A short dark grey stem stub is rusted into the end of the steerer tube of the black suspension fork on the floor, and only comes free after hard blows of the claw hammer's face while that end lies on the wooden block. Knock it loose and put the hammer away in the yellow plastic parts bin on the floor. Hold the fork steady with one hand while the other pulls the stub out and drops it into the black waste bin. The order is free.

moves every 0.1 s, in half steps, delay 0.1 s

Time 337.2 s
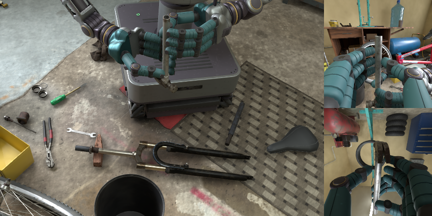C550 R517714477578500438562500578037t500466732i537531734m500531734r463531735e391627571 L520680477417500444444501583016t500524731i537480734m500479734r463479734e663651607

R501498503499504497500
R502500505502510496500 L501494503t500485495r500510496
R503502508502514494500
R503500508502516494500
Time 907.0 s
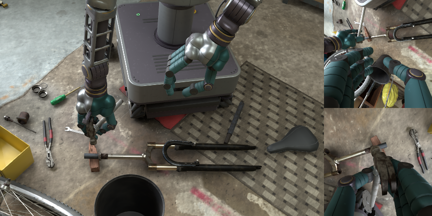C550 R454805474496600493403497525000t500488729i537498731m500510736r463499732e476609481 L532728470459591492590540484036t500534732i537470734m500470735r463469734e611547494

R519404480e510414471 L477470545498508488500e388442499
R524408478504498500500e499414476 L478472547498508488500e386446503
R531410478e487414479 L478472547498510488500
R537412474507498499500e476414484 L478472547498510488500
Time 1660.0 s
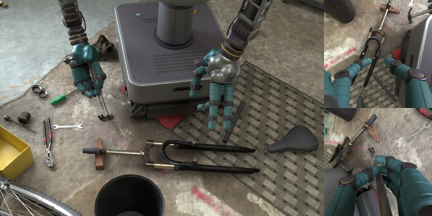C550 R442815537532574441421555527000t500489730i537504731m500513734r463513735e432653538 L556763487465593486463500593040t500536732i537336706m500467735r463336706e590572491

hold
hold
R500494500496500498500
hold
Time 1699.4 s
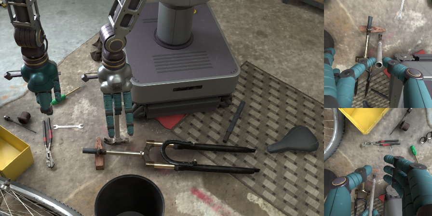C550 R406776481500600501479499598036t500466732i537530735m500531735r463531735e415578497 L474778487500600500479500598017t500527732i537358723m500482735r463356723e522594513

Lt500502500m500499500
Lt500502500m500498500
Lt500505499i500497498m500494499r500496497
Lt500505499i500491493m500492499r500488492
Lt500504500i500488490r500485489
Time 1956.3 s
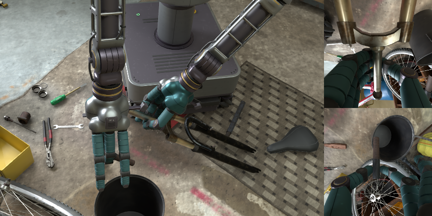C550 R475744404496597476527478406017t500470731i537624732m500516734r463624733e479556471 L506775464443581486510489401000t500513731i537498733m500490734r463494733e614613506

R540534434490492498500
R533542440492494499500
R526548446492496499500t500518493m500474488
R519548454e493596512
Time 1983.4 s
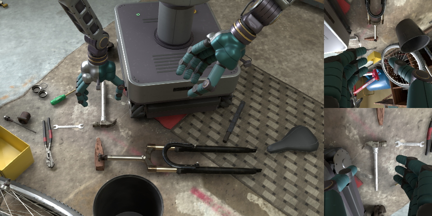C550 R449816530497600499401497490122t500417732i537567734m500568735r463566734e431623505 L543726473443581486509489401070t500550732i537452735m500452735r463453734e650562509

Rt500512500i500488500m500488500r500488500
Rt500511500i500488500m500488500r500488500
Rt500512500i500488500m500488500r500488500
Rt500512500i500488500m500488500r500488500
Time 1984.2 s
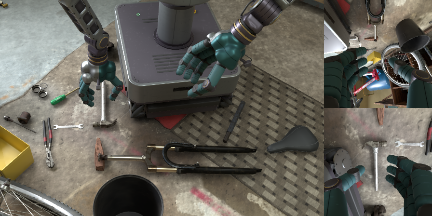C550 R449816530497600499401497490067t500443732i537538735m500539735r463537735e431623505 L543726473443581486509489401070t500550732i537452735m500452735r463453734e650562509

Rt500512500i500496500m500495500r500496500
Rt500512500m500498500
Rt500512500r500498500
Rt500502500i500498500m500498500r500498500
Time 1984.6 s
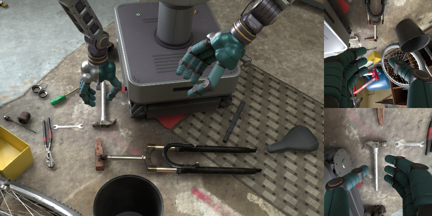C550 R449816530497600499401497490048t500457732i537533734m500533735r463533734e431623505 L543726473443581486509489401070t500550732i537452735m500452735r463453734e650562509

Rt500506498i500496499m500496499r500496499
Rt500503500i500500501m500499500r500500501
Rt500504500i500499500m500499500r500499500
Rt500508498i500497499m500497499r500497499
Rt500501501i500501500m500502501r500501500
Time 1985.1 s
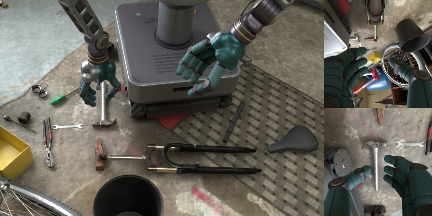C550 R449816530497600499401497490039t500464731i537532735m500531734r463531735e431623505 L543726473443581486509489401070t500550732i537452735m500452735r463453734e650562509

Rm500502500
hold
R502508501
R504526502
R506546502
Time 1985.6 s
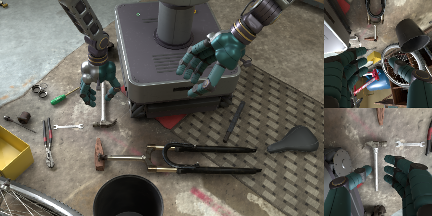C550 R449817530497600499401497490040t500464732i537532735m500532734r463532735e431623505 L543726473443581486509489401070t500550732i537452735m500452735r463453734e650562509

R507562503
R507568503
R506566502
R504556502
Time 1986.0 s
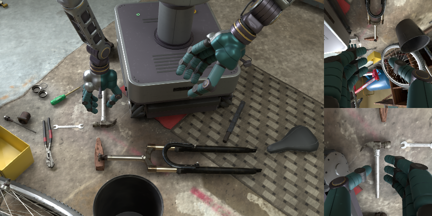C550 R450831530497600500401497490040t500464732i537532735m500533734r463532735e436634510 L543726473444581486509489401070t500550732i537452735m500452735r463453734e649562509

R502546501
R502536501
R501526498
R502514501
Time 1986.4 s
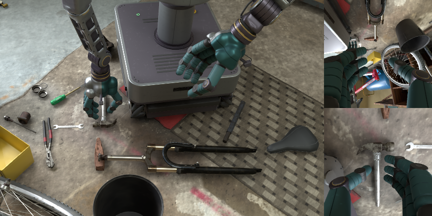C550 R451841530497600500401497490040t500464732i537532735m500533734r463532735e441643517 L543726473444581486509489401070t500550732i537452735m500452735r463453734e649562509

R500504500
hold
hold
hold
hold
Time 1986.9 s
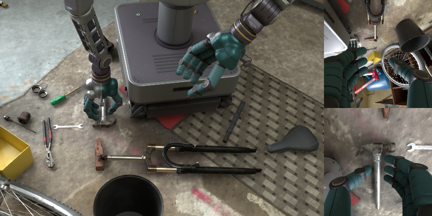C550 R451842530497600499401497490040t500464732i537532735m500533734r463532735e442645518 L543726473443581486509489401070t500550732i537452735m500452735r463453734e650562509

R500498500
R500500500
R500502500
hold
R499500502
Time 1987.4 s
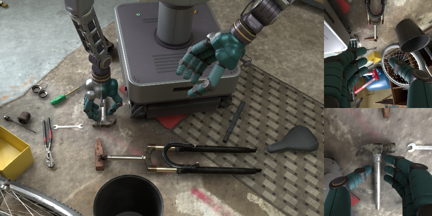C550 R451843530497600499401497490040t500464732i537532735m500533734r463532735e443646519 L543726473443581486509489401070t500550732i537452735m500452735r463453734e650562509

R499500502
R500500500
R500500500
R500500500
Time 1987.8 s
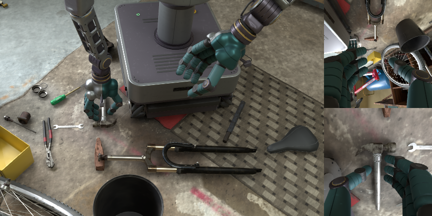C550 R451844530497600499401497490040t500464732i537532735m500533734r463532735e443647519 L543726473443581486509489401070t500550732i537452735m500452735r463453734e650562509

R500500500
R500496500
hold
hold
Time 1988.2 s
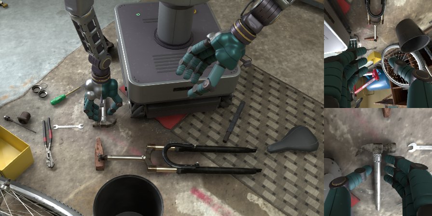C550 R451843530497600499401497490040t500465732i537532735m500533734r463532735e443647519 L543726473443581486509489401070t500550732i537452735m500452735r463453734e650562509

R500498500
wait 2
R498498499501500498500t500501500i500499500
R496498500502500490500t500505499i500498500m500499500r500498500
R496498500502500486500t500509497i500495499m500496499r500495499
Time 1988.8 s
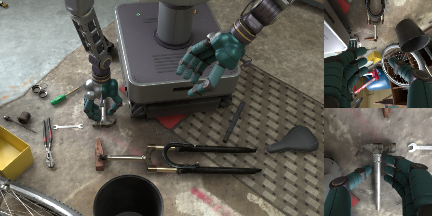C550 R451844530498600499401498490040t500465732i537532735m500533734r463532735e443647519 L543726473443581486509489401070t500550732i537452735m500452735r463453734e650562509

R496496500t500514495i500493498m500493498r500493498
Ri500493498r500493498
Rt500507498m500496499r500496499
Rt500502500i500498500
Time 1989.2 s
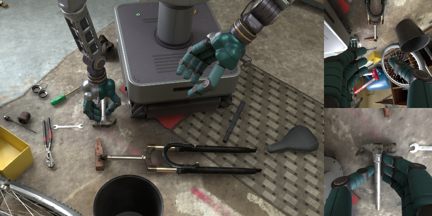C550 R451844530504600501401504489024t500475729i537526733m500527733r463526733e436646524 L543726473443581486509489401070t500550732i537452735m500452735r463453734e650562509

Rt500491504i500504502m500503502r500504502
Rt500489505m500503502
Rt500492503i500500501m500501501r500501501
Rt500498501i500496501m500496501r500496501
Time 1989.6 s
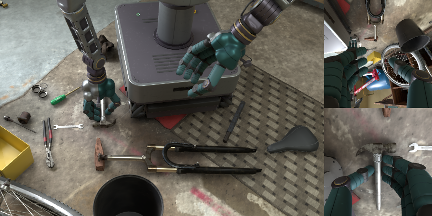C550 R450844530504600500401504490029t500471731i537527734m500528734r463527734e436646524 L543726473443581486509489401070t500550732i537452735m500452735r463453734e650562509

Ri500495500r500495500
Ri500495500m500496500r500495500
Ri500494500m500494500r500494500
Ri500495500m500494500r500495500
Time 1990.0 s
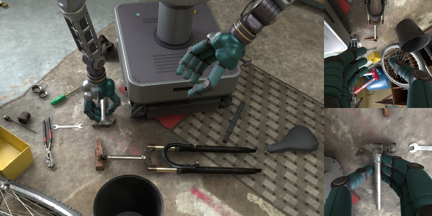C550 R450844530504600500401504490028t500468732i537523735m500524735r463523735e436646524 L543726473443581486509489401070t500550732i537452735m500452735r463453734e650562509

Ri500499500r500499500
Rm500499499r500501499
Rt500506498i500497499m500498499r500497499
Rt500512496i500493498m500494498r500493498
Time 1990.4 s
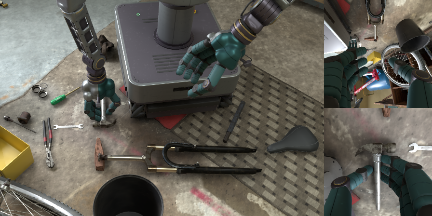C550 R450844530504600500401504490024t500468732i537521735m500520735r463521735e436646524 L543726473443581486509489401070t500550732i537452735m500452735r463453734e650562509

Rt500518493i500489496m500491496r500489496
Rt500517493i500490496m500491496r500490496
R502494501t500516494i500490496m500491497r500490497
R500490500
R500486500
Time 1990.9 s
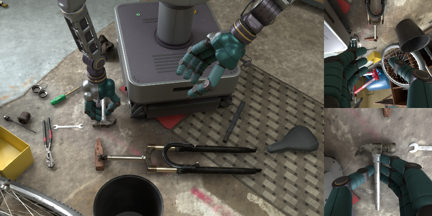C550 R450844530504600500401504490016t500474730i537518734m500518734r463518734e436646524 L543726473443581486509489401070t500550732i537452735m500452735r463453734e650562509

R498482499
R500482500
R500480500
R500482500
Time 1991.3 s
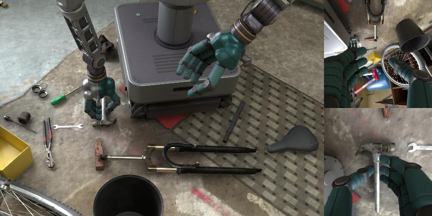C550 R450842530504600500401504490015t500474730i537517734m500517734r463517734e435645522 L543726473443581486509489401070t500550732i537452735m500452735r463453734e650562509

R500486500
R500496500t500510497i500495499m500494498r500493498
Rt500506499i500496500m500495499r500496499
Rt500491506i500505504m500502503r500504503
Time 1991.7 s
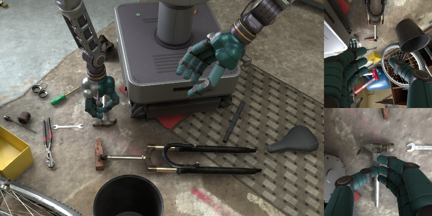C550 R450840530504600500401504490000t500487726i537509731m500511732r463509731e434643521 L543726473443581486509489401070t500550732i537452735m500452735r463453734e650562509

Rt500493506i500508504m500500503r500502504
Rt500495505i500508503m500499502
Rt500501502m500496500r500498501
R498496499t500502499i500497499m500498499r500499499
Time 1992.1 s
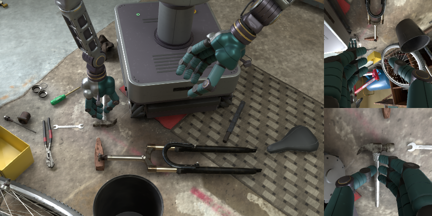C550 R451840530504600500401504490003t500481731i537515734m500512735r463511735e434643522 L543726473443581486509489401070t500550732i537452735m500452735r463453734e650562509

Rt500502498
Rt500504498i500494499m500498499r500498499
hold
Ri500497500r500498500
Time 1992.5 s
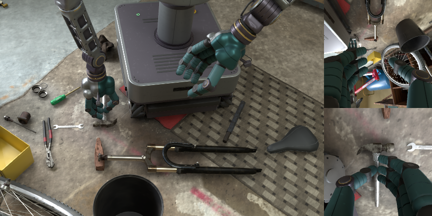C550 R450840530504600500401504490000t500483731i537511734m500510734r463509734e434643522 L543726473443581486509489401070t500550732i537452735m500452735r463453734e650562509

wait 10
R500494500
R500490500
Rt500497500i500505500m500504500r500505500
Rt500488501i500515501m500514501r500516501
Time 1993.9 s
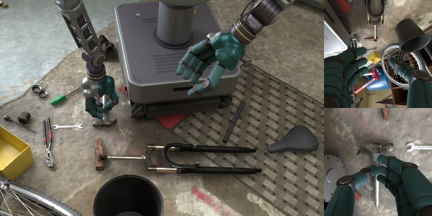C550 R450839530504600500401504490000t500484731i537509734m500510734r463508734e433642521 L543726473443581486509489401070t500550732i537452735m500452735r463453734e650562509

Rt500484501i500517500m500512500r500522500
Rt500484501i500518501m500518500
Rr500512500
hold
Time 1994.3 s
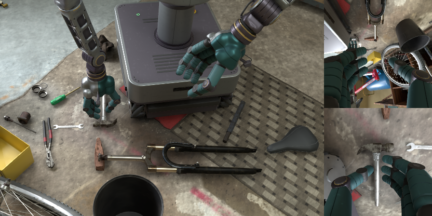C550 R450839530504600500401504490029t500469732i537528734m500526734r463528734e433642521 L543726473443581486509489401070t500550732i537452735m500452735r463453734e650562509

Rt500498500
Rr500501500
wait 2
R504504502499500502500
R506512502500500504500
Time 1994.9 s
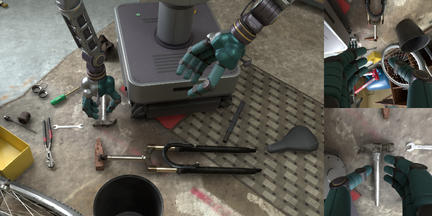C550 R450839530504600500401504490038t500465732i537532735m500531734r463532734e433642521 L543726473443581486509489401070t500550732i537452735m500452735r463453734e650562509

R505516504
R500514500
R500510500
R502506501
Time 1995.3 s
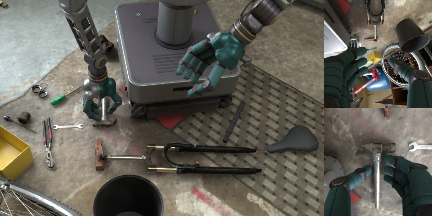C550 R451843531503600501401503490038t500465732i537532735m500531734r463532734e437645522 L543726473443581486509489401070t500550732i537452735m500452735r463453734e650562509

R498502499
R500502500
hold
hold
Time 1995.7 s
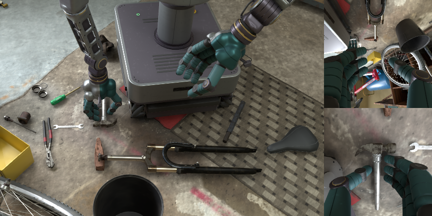C550 R451844531502600501401502490038t500465732i537531734m500531734r463532734e438647522 L543726473443581486509489401070t500550732i537452735m500452735r463453734e650562509

R502500501
hold
Ri500502500
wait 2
Rt500505500i500497500m500496500r500496500
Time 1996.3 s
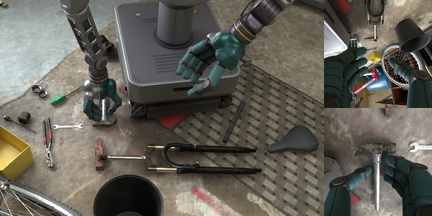C550 R451844531502600500401502490038t500465732i537531734m500531734r463532734e439647522 L543726473443581486509489401070t500550732i537452735m500452735r463453734e650562509

hold
Rr500496500
Rt500505500i500496500m500496500r500495500
Rt500505500m500496500r500496500
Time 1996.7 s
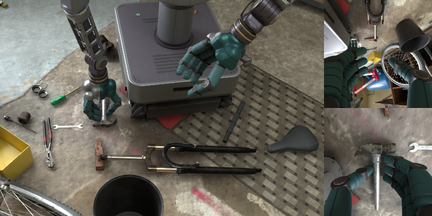C550 R451844531502600501401502490032t500470732i537529734m500530734r463529734e439647522 L543726473443581486509489401070t500550732i537452735m500452735r463453734e650562509

Rt500499500i500496500m500495500r500496500
Rt500499500i500496500r500496500
Ri500496501m500494500r500496501
Ri500496501m500494500r500496501
Ri500496500r500495500
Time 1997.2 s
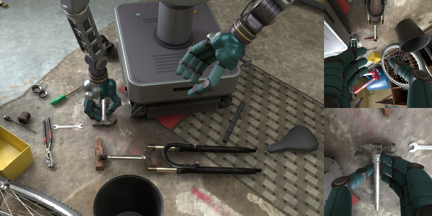C550 R451844531501600500401501490030t500470732i537523735m500528735r463523735e439647522 L543726473443581486509489401070t500550732i537452735m500452735r463453734e650562509

Ri500494500m500493500r500494500
Ri500494499m500493499r500494499
Ri500495500m500492499r500494500
Ri500495500m500492499r500494500
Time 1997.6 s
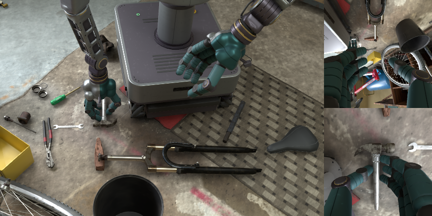C550 R450844530501600500401501490028t500469732i537517735m500525736r463517735e439646522 L543726473443581486509489401070t500550732i537452735m500452735r463453734e650562509

Ri500499500m500493500r500499500
Ri500500499m500494500
Rm500494499
R504502502m500494499
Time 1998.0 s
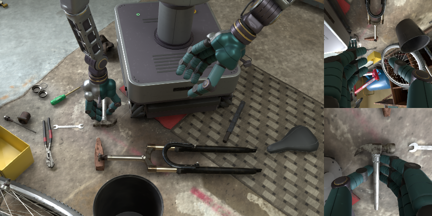C550 R451844530501600501401501490020t500469732i537518735m500518735r463516735e439646522 L543726473443581486509489401070t500550732i537452735m500452735r463453734e650562509

Rm500494499
Rt500508497i500497499m500496498r500495498
Rt500515495i500493498m500493497r500492497
Rt500521493i500490497m500490496r500489496
Rt500519493
Rm500490496r500489496
R504500502i500490496
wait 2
R504498502
R504496502
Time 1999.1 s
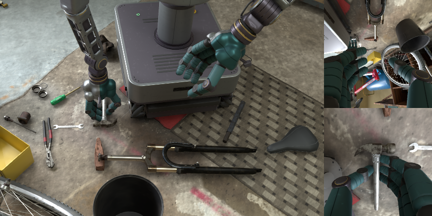C550 R451844530502600501401502490016t500472732i537517734m500516734r463515735e439647522 L543726473443581486509489401070t500550732i537452735m500452735r463453734e650562509

R504494502
R504490502
R500486500
R500484500
R498484499
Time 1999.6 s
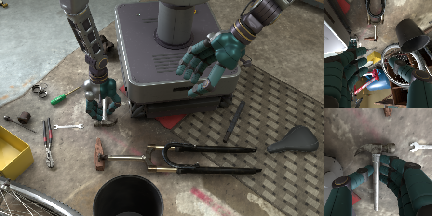C550 R451843531502600501401502490016t500472732i537516734m500516734r463515735e438646522 L543726473443581486509489401070t500550732i537452735m500452735r463453734e650562509

R501482498
R499480497
R500482500
R499488502
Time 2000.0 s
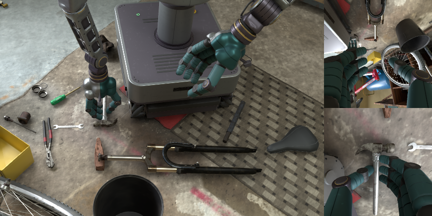C550 R451841530502600501401502490015t500472731i537515734m500515734r463514734e437644520 L543726473443581486509489401070t500550732i537452735m500452735r463453734e650562509

Rt500514495i500495499r500490497
R500500500t500507498i500497500m500495499r500496499
Rt500491505i500506504m500504503r500505504
Rt500494505i500508504m500501503r500505504
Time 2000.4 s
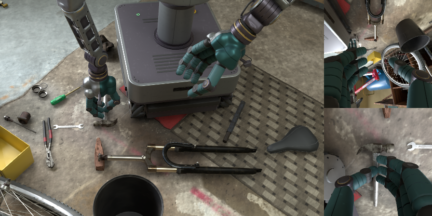C550 R451840531502600501401502490000t500486727i537507731m500510732r463504731e436643520 L543726473443581486509489401070t500550732i537452735m500452735r463453734e650562509

Rt500496504i500507503m500499502
Rt500501502
Rt500502499i500498499m500499499r500498499
Ri500497499m500500499
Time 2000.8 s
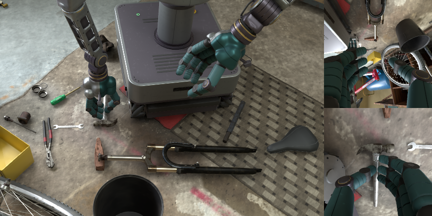C550 R451840531502600501401502490001t500481732i537514735m500510735r463509735e436643520 L543726473443581486509489401070t500550732i537452735m500452735r463453734e650562509

Rt500503499i500495499m500498499r500496499
Rr500499500
Rr500499500
Rm500499500r500498499
Rr500500499
Rr500498500
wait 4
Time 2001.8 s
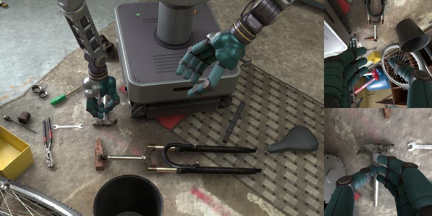C550 R451840531502600501401502490000t500482731i537509733m500509734r463506734e436643520 L543726473443581486509489401070t500550732i537452735m500452735r463453734e650562509

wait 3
R500478500499500502500
R496456498t500500499i500502501m500502500r500502500
R486436497498500504500t500494500i500510501m500510500r500512500
R478434495t500488501i500517501m500508499r500520500
